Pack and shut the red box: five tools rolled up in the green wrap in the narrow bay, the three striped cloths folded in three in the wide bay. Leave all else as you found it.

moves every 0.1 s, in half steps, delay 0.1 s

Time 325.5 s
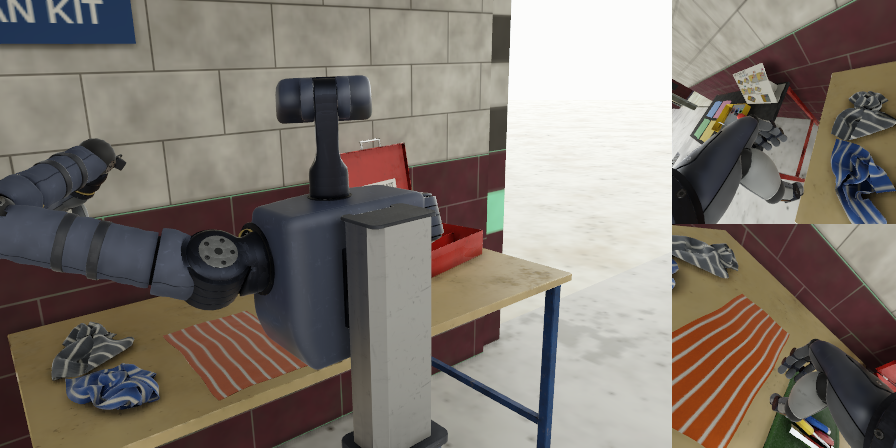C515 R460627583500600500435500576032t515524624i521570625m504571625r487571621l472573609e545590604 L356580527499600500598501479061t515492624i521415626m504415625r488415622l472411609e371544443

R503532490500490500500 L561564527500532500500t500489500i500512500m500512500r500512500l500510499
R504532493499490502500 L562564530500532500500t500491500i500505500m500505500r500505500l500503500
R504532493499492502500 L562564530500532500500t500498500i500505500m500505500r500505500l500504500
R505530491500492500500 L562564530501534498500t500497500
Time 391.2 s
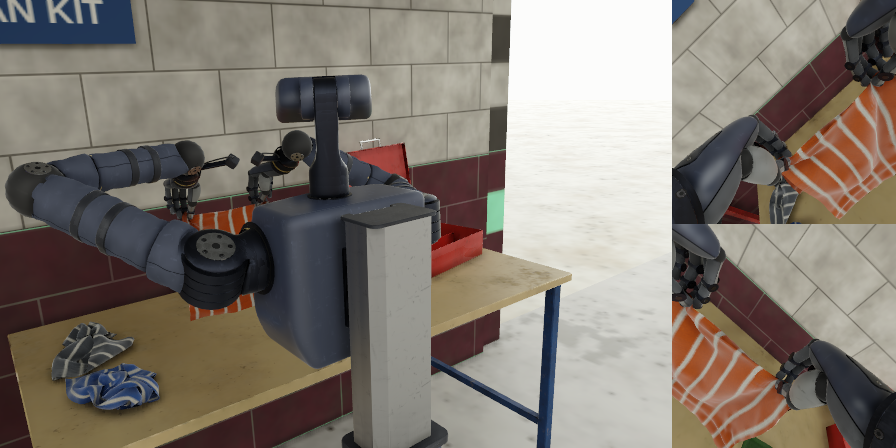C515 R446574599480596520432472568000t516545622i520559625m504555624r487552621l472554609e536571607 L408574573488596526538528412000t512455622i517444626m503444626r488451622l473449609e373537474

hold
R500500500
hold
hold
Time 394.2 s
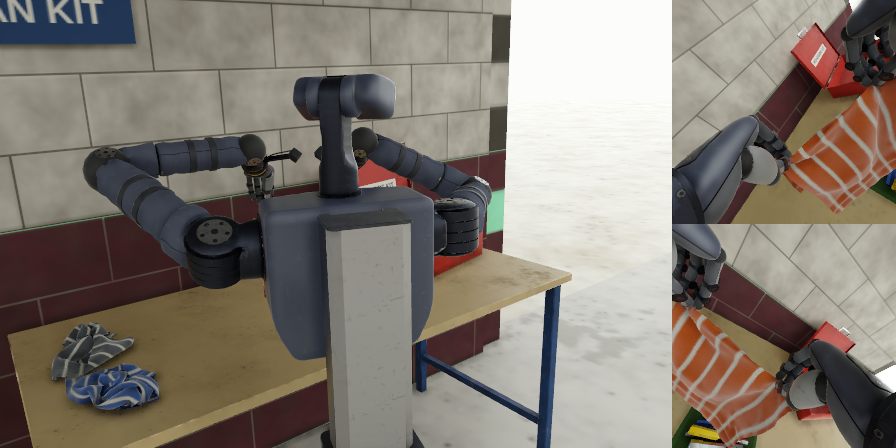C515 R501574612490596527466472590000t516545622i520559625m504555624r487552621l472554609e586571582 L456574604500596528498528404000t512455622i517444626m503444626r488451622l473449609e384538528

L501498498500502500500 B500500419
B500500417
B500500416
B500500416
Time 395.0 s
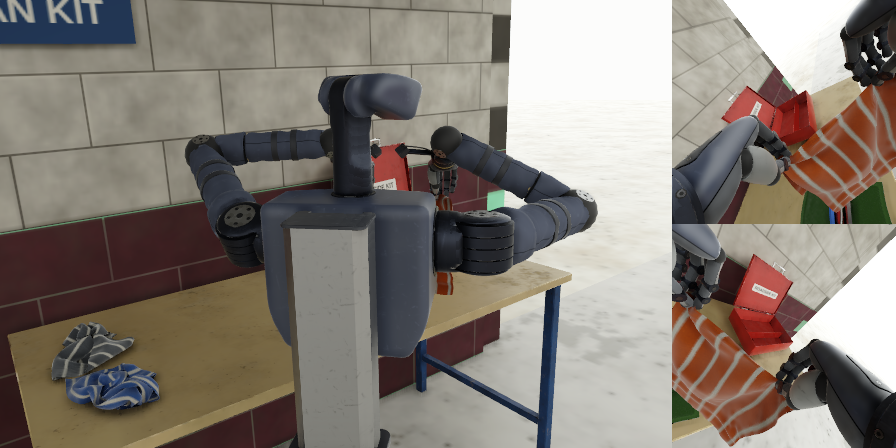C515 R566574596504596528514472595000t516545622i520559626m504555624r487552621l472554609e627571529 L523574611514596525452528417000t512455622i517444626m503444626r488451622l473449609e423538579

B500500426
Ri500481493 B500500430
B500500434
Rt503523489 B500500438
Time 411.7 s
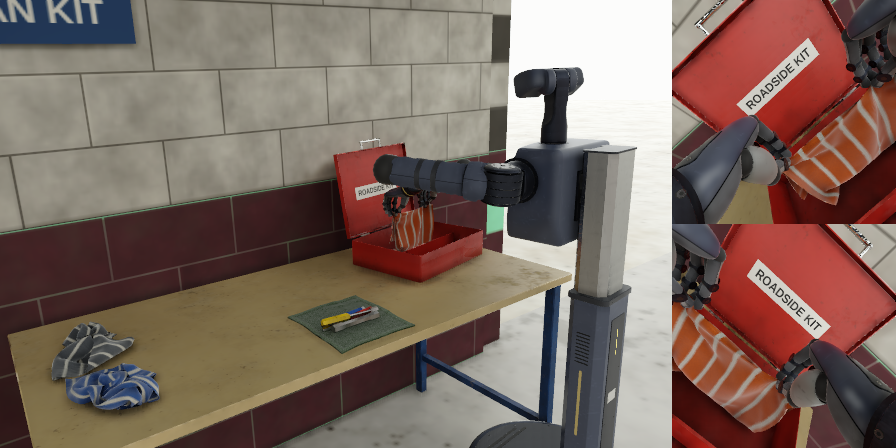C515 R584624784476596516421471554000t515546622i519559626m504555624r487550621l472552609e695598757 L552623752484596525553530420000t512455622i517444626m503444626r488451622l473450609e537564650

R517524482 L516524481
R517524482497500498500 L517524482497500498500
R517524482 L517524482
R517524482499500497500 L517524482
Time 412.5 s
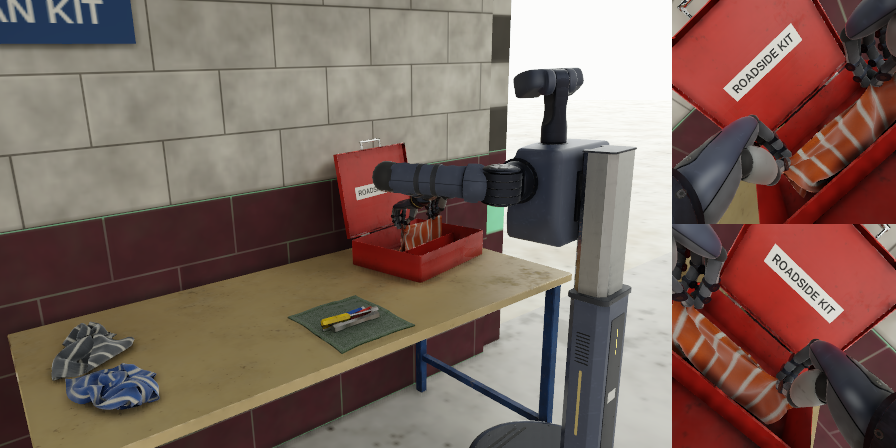C515 R592634776479597515421474555000t515546622i519559626m504555624r487550621l472552609e702602755 L559634744486597522553526419000t512455622i517444626m503444626r488451622l473450609e536569649

L503506495498500499500
hold
hold
hold
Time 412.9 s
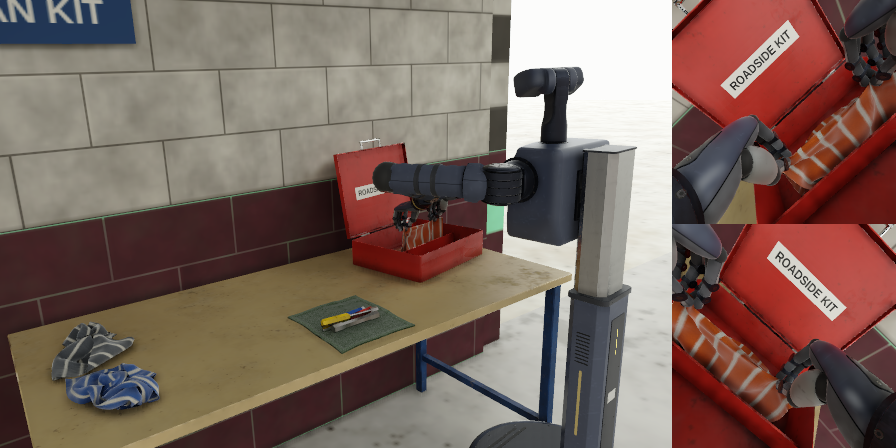C515 R592635775480597514420475555000t515546622i519559626m504555624r487550621l472552609e702602755 L560635743486597521553525419000t512455622i517444626m503444626r488451622l473450609e536569649

hold
L500500500
hold
R499506502498500499500 L499504502498500499500
R497512505498500496500 L495510504497500498500
R489516510496500495500 L489516510495498497500
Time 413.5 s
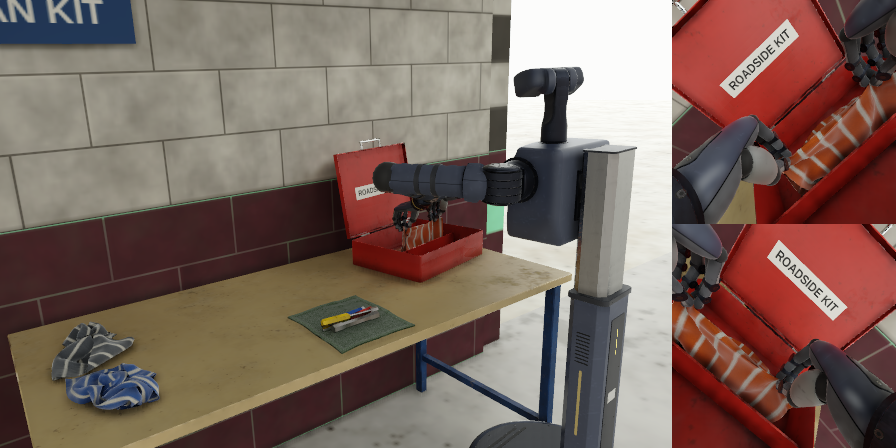C515 R592636776480597514420476555000t515546622i519559626m504555624r487550621l472552609e702602755 L560636743487597520553524419000t512455622i517444626m503444626r488451622l473450609e536569649

R484518516496500495500 L484520516495498497500
R482518519497500493500 L483518518495500497500
R482516519 L480516518495500497500
R482514519498500496500 L480516518495500497500
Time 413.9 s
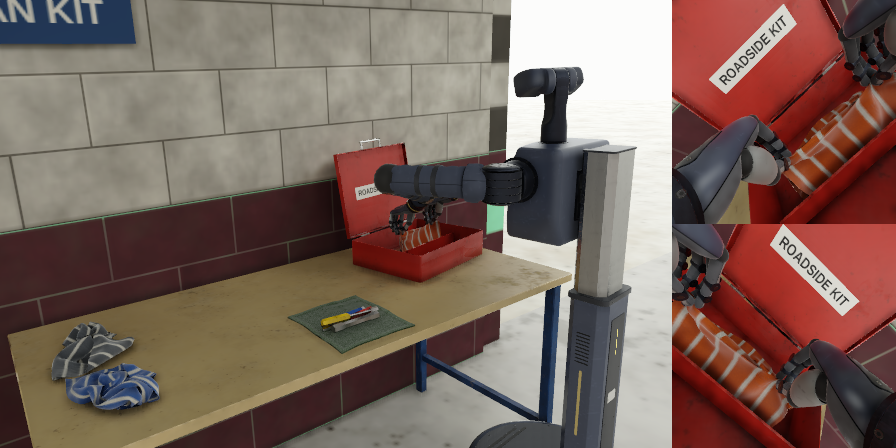C515 R589640779484598511419481556000t515546622i519559626m504555624r487550621l472552609e698603755 L557640747489598516554519418000t512455622i517444626m503444626r488451622l473450609e537571651

R480516518496500495500 L480516518495500497500
R481516521496500495500 L480516518496500495500
R482518519498500496500 L482516519e510504515
R483518518499500497500 L482518519497500498500
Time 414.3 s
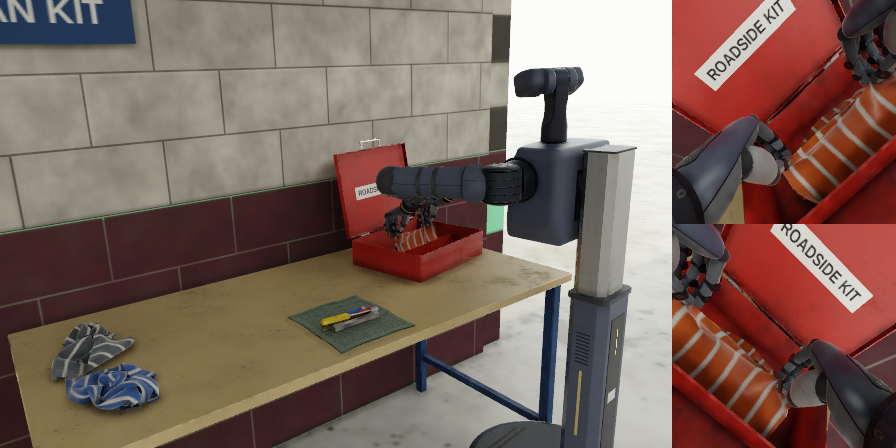C515 R585644783488599508419485556000t515546622i519559626m504555624r487550621l472552609e691603755 L553643751492599512555515418000t512455622i517444626m503444626r488451622l473450609e539573653

R484520516499500497500 L481520517
R483522518498500496500 L484522516497500498500
R483522518 L482520515
R484520516499500497500 L481520517498500499500
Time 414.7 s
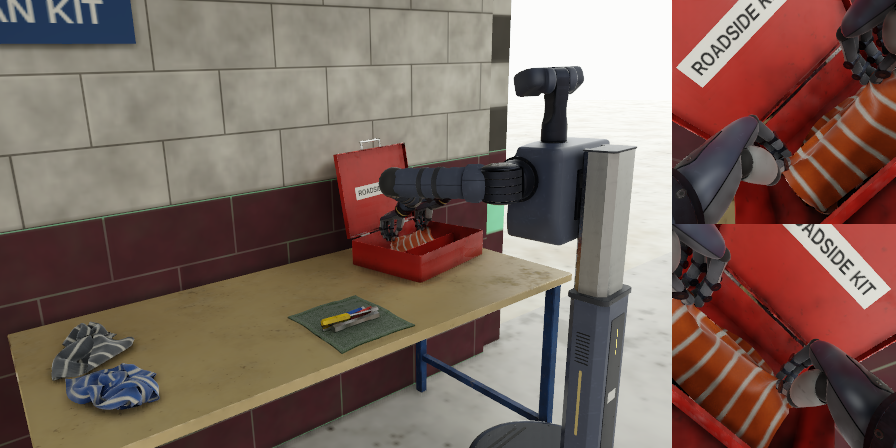C515 R581648787490599506418488556000t515546622i519559626m504555624r487550621l472552609e686603755 L549648755494599510555512417000t512455622i517444626m503444626r488451622l473450609e541575657

R484520516499500497500 L484522516497500498500
R484520516 L485522514
R485522517 L485522514
R486524515 L485524514
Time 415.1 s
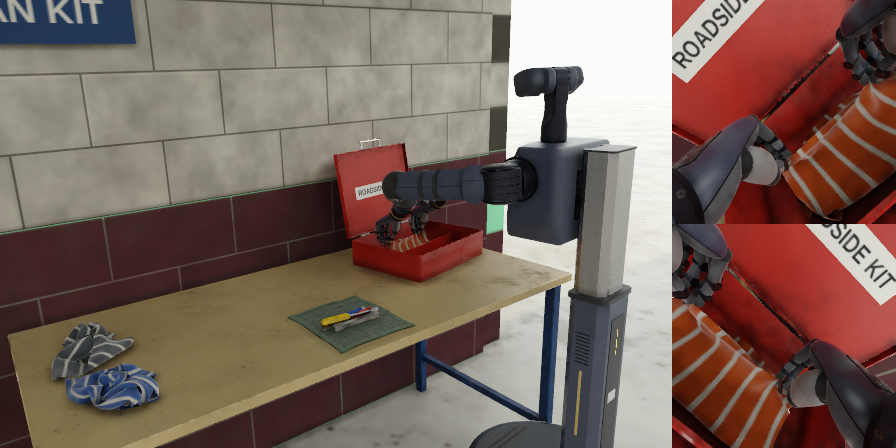C515 R577653790491599506418490556000t515546622i519559626m504555624r487550621l472552609e680604754 L545653758495600508555510417000t512455622i517444626m503444626r488451622l473450609e544578659

R486524512 L485524514
R487522513 L486522512
R488520512 L489518510
R492514509 L490514508
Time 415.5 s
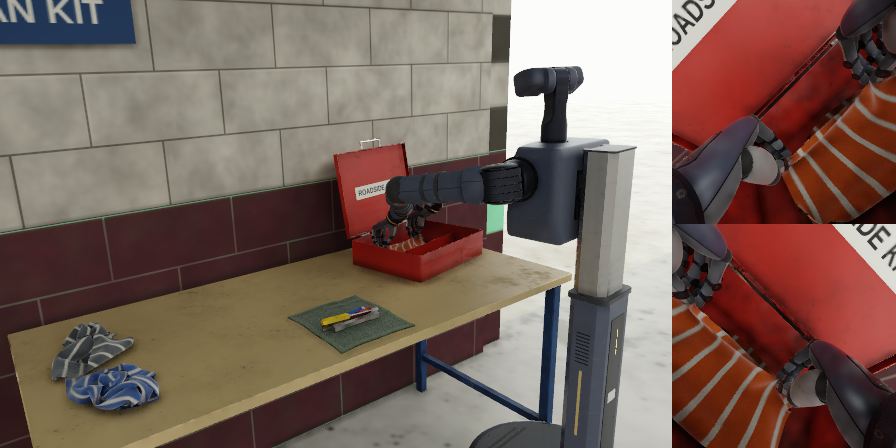C515 R574658794491599506418490556000t515546622i519559626m504555624r487550621l472552609e675605752 L542658761495600508555510417000t512455622i517444626m503444626r488451622l473450609e546582662

R494510506 L494512506
L496506502
R499502502
hold
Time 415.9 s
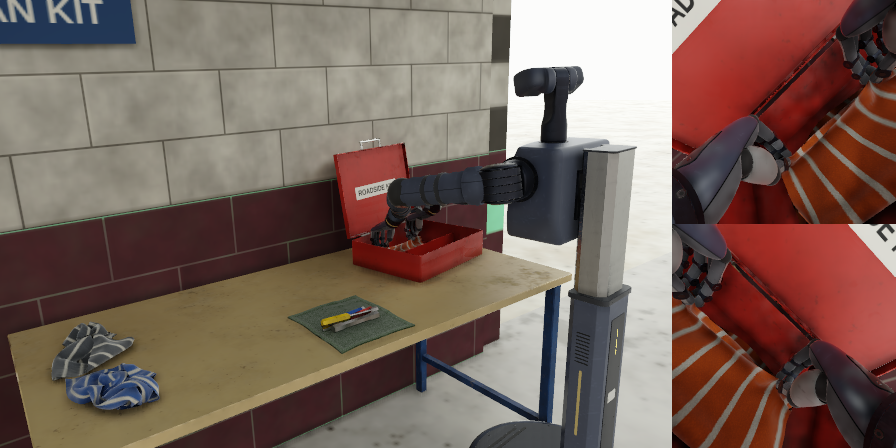C515 R573660795491599506418490556000t515546622i519559626m504555624r487550621l472552609e672606751 L541660762495600508555510417000t512455622i517444626m503444626r488451622l473450609e548585663

hold
R498506503 L496506502
R494514506 L491514507
R492520509 L490520508
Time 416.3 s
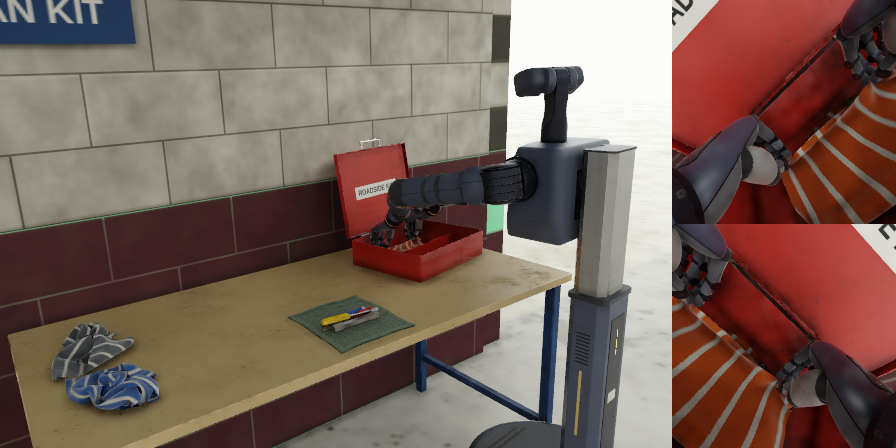C515 R573661795491599506418490556000t515546622i519559626m504555624r487550621l472552609e672606751 L541661763495600508555510417000t512455622i517444626m503444626r488451622l473450609e548585663

R492518509t504523488 L493518508t507477488
R497510505t503514493i501485494m500497498r500504500l500504500 L495510504t505485494i503514495m501505497r500496500l499496501
Rt501497499i502496498m500504500r500508500l500509500 Lt504502500i503501498m501498498r500493500l499490501
Rt500485502i501504499m500508501r500512500l500512500 Lt503514502i503493499m501493499r500488500l500488500
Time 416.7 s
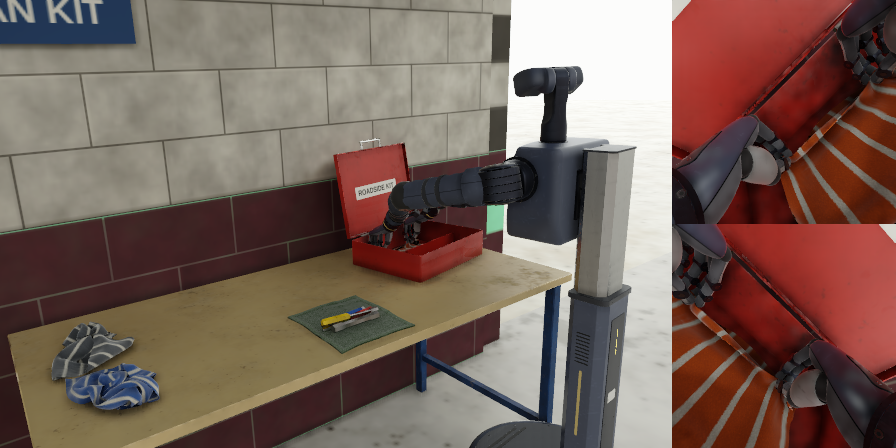C515 R571664797491599506418490556000t516545622i521559626m504556624r487552621l472554609e668606749 L539664764495600508555510417000t513455622i520444626m503443626r488449621l472447609e551588665

Rt499483502i500506499m500509501r500511500l500508500 L503500499t502517503i501492500m500493500r500492500l500492500
Rt499486502l500506500 Lt501514502i500492501m500494501r500491500l501493500
R498500499t500495501m500502500 Lt500506500i500497500m500498500
Lt500501500
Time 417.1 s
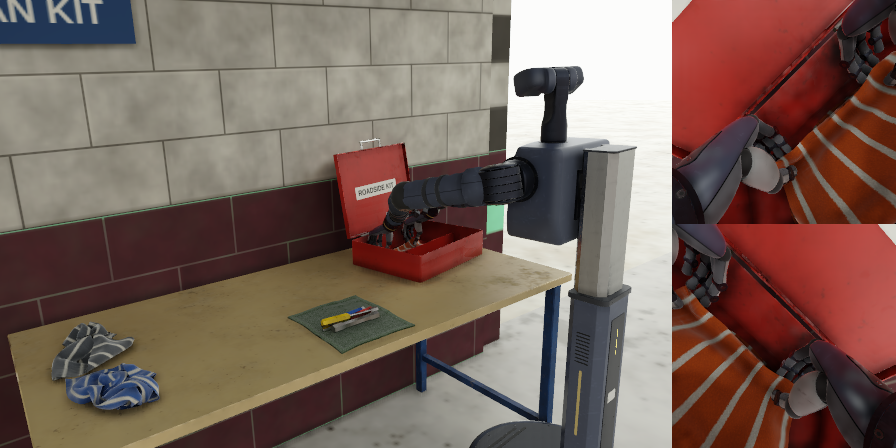C515 R571664797491599506418490556021t515529624i521564625m504565625r487565621l472566609e669606749 L539664764495600508555510417021t515471624i521435626m504435625r488437621l473435610e551588665

hold
hold
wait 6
R500484500 L500484500e495484501
R500466500 L500466500
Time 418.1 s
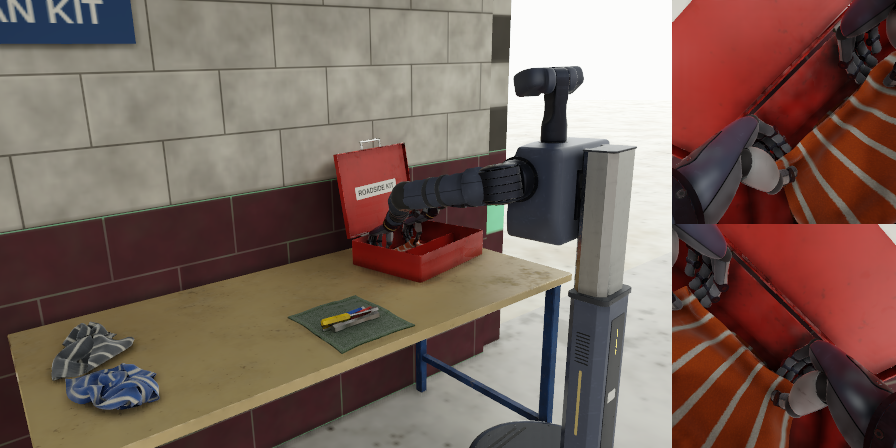C515 R571664796491599506418490556021t515529625i521565625m504565625r487565621l472567609e668606749 L539664764495600508555510417021t516471624i521435625m504436625r488435621l473434610e551588665

R503450499e511478516 L501450498
R505444496t500496500i500504501m500504500r500504500l500504500e515472518 L503442495t499504500i500495500m500495500r500495500l500495500
R511442493t500490500i500510501m500510500r500510500l500510500 L506440490t499510500i500490500m500490500r500490500l500490500
R516444489t500491500 L509442485t500509500l500491500
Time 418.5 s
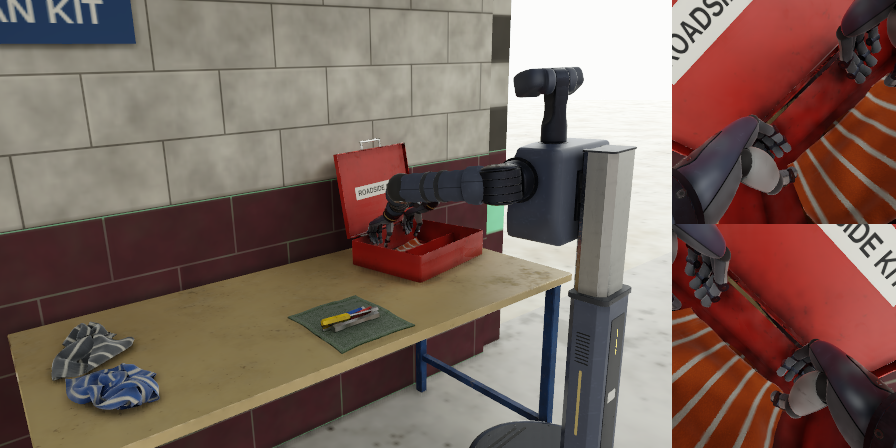C515 R572653796491599506418489556025t515527625i521567626m504567625r487567621l472569609e671603752 L540653764494599508555510417026t515473624i521432625m504433625r488432621l473431610e548581664

R521442489m500505500 L512444479
R523444485 L514446476e478460478
R524446484 L516446477e482458480
R524446484e514488508 L516446477e483462478
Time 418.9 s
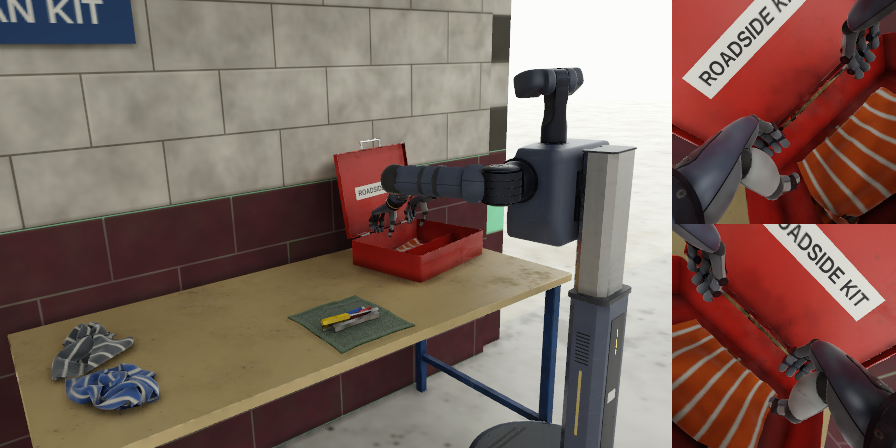C515 R576641793491599506418489556040t515519625i521575626m504574625r487575621l472576609e678599756 L542641759494599508555510417040t515481624i521426625m504426625r488425621l473424610e543573659

R524444487e526478511 L515446474e487464476
R527450486498500499500e529474515 L515448471
R531450486498500496500 L514450469497500498500
R535452484495500492500 L516452465493500496500
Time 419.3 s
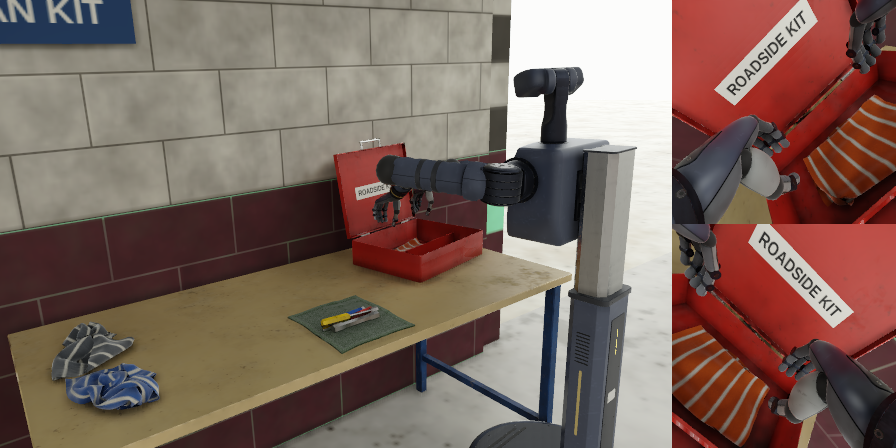C515 R582629790492600506418490557040t515519625i521575626m504574625r487575621l472576609e684595758 L546629753495600508555510417040t515481624i521425625m504426625r488425621l473424610e539565654

R539454486495500492500 L517456464491500495500
R537458485495500492500 L515458463491500495500
R534462485494500494500 L514462464493500496500
R530466488496500495500 L511466469496500495500
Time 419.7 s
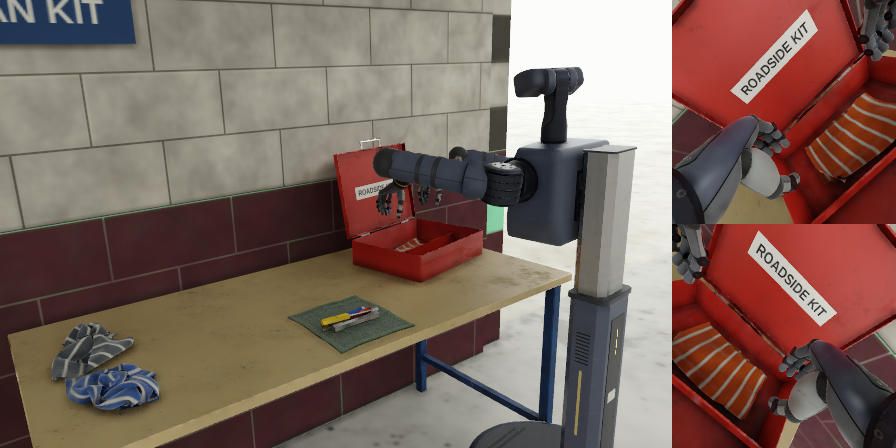C515 R590620787497600502418496557040t515519625i521575626m504574625r487575621l472576609e689590760 L549619745498600503555504417040t515481624i521425625m504426625r488425621l473424610e537559649

R524474491496500495500 L509474477496500495500e496478484
R515482495498500496500 L507484484
R507492497 L504492493
hold
